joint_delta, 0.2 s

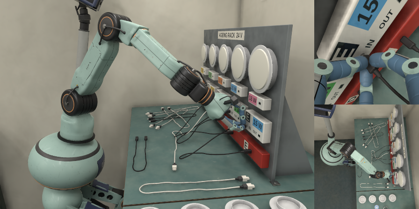R joints 38 21 97 -100 -34 -99, 577 -307 942, 77 0 -64, -64 -2 -77, 6, tips 0 -7 142, 11 6 144, -11 6 143. Torso joints 128. Base. Camera 248 -1053 1252, 6 96 -29, 100 -7 -4

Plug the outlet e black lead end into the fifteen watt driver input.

R493511483495504510504t500510494i472488479m528488479 B500500500
